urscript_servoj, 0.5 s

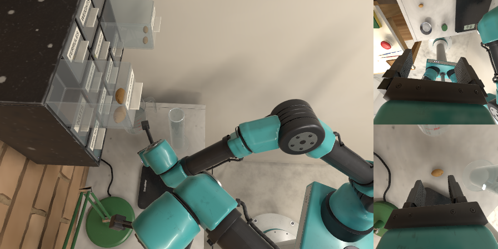R joints -23 54 82 -61 51 -84, 788 -43 80, 42 -28 -86, -56 -83 0, 51. L joints -21 20 82 -19 85 24, 581 210 353, 0 0 -100, 0 -100 0, 94. Camera 536 239 975, 17 -43 -89, -92 -38 1
servoj([-0.3967, 0.9372, 1.4320, -1.0616, 0.8883, -1.4731]) # right
rq_move(117) # right
servoj([-0.3742, 0.3545, 1.4337, -0.3257, 1.4903, 0.4228]) # left
rq_move(0) # left

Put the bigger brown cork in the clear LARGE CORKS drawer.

servoj([-0.3442, 0.9952, 1.4019, -1.1059, 0.8361, -1.4762]) # right
